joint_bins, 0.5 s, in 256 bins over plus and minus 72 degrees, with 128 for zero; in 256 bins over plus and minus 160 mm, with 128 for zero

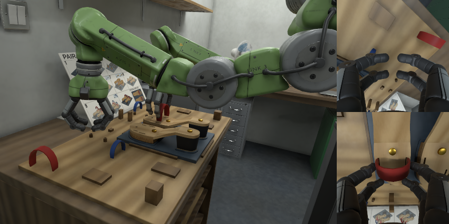R joints -18 -5 56 59 123 144 51, 499 -62 87, 0 1 -100, 0 100 1, 61, tips 18 -38 147, 18 39 147, -18 26 146, -18 -27 146. L joints 5 3 54 55 127 140 -25, 561 235 107, 5 -1 -100, 84 55 4, 14, tips 19 15 131, 18 -15 130, -18 -15 131, -18 15 131. Torso joints 780. Base. Camera 155 671 365, 36 -87 -33, -91 -41 7

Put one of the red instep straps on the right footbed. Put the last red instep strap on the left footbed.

128 127 129 129 128 128 128 92 128 137 126 128 115 124 128 115 124 128 140 124 138 174 97 94 144 104 101 28 128 128 128 128 128 128 128 128 128 128 128 128 128 128 128 128
